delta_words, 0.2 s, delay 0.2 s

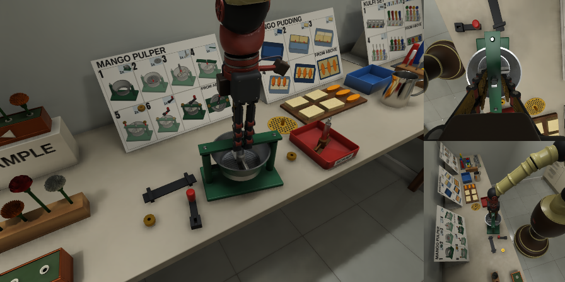R 42 355 419, -1 100 1, -20 -1 98, 31. Base. Camera 506, -5 65 75, 100 7 0

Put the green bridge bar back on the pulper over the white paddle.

R down 10 close 10 B500500500
